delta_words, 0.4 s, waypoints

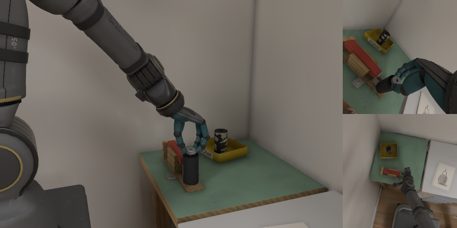R 38 287 698, 0 100 0, 93 0 36, 18, tips 12 25 104, 20 55 105, 5 55 105. Base. Camera 388, -1 28 96, 100 2 0

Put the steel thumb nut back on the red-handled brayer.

R right 2 away 1 cw 54 close 15t502511497i499494498m500494498
